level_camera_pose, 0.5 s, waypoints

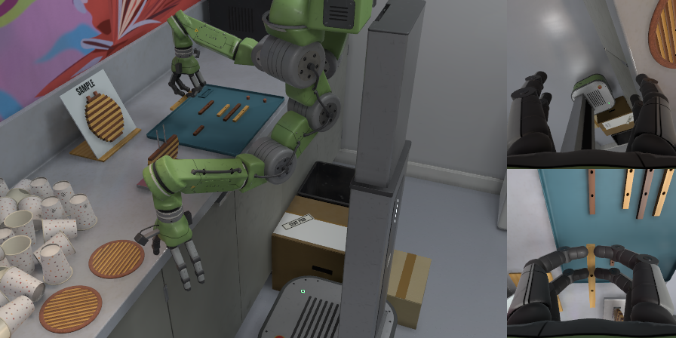R -251 829 1696, 0 100 1, 92 1 -40, 6, tips 18 -11 130, 18 11 130, -18 11 131, -18 -12 131. L -206 897 930, 0 100 0, -60 0 80, 126, tips 18 74 147, 18 -74 147, -18 -74 147, -18 74 147. Base. Camera 940, -2 56 83, 100 3 0
R437707674500600501592501460006t500500500i500500500m500500500r500500500 L448724482500600500440500580126t500500500i500500500m500500500r500500500 B500500500

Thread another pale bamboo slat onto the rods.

R431693644500600500592500460000t500510493i500483489m500482489r500517489 L449724482500600500440500580126
